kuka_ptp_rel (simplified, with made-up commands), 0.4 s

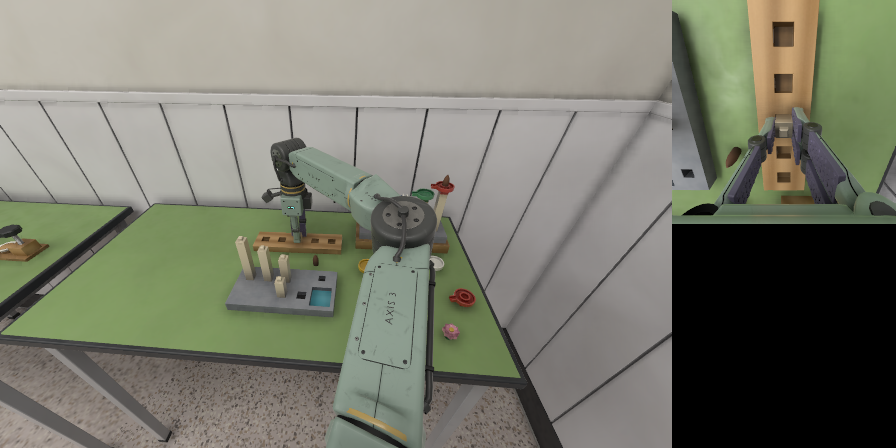R joints 29 101 -94 66 -78 91 -44, 862 46 43, 0 0 -100, 99 -16 0, 19. Torso joints 585. Base. Camera 243 -8 530, 80 -8 -59, -10 -100 0

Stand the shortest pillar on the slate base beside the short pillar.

PTP_REL {A1 -0.03, A2 0.21, A3 0.13, A4 -0.12, A5 0.13, A6 0.23, A7 -0.05}
GRIP(10.1)
